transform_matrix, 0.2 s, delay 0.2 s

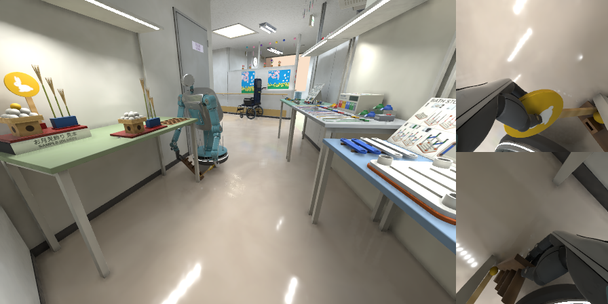R 382 -73 225, -28 84 -45, 8 -45 -89, 7, tips 15 32 124, 22 53 125, 5 56 125. L 262 318 221, -16 -82 -56, 41 -57 71, 3, tips 15 -35 124, 21 -53 126, 4 -54 125. Base. Camera 1389 1542 1036, -70 -62 -37, -66 75 -1
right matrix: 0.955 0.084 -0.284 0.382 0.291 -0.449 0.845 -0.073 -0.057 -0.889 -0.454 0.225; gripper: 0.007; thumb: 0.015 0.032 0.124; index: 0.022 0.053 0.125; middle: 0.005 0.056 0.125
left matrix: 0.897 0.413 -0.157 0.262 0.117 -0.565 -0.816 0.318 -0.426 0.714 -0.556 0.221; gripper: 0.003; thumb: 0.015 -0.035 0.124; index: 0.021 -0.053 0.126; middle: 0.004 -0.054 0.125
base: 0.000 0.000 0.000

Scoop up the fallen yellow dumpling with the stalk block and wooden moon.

right matrix: 0.955 0.082 -0.286 0.380 0.292 -0.441 0.849 -0.065 -0.057 -0.894 -0.445 0.227; gripper: 0.000; thumb: 0.021 0.065 0.109; index: 0.019 0.034 0.116; middle: 0.004 0.046 0.121
left matrix: 0.898 0.412 -0.156 0.262 0.112 -0.557 -0.823 0.319 -0.426 0.721 -0.546 0.227; gripper: 0.000; thumb: 0.018 -0.058 0.115; index: 0.019 -0.035 0.118; middle: 0.005 -0.047 0.121
